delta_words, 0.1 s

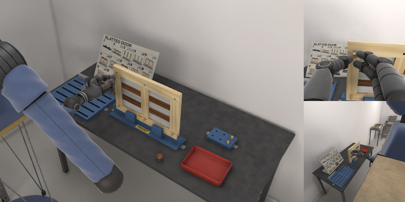R -216 1050 1443, 60 0 80, 80 0 -60, 2, tips 0 -14 176, 15 14 178, -15 7 176. Base. Camera 1331, 0 64 77, 100 0 0

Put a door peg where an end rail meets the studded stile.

R away 1 cw 1 close 2t500505498i500492497m500500501 B500500500
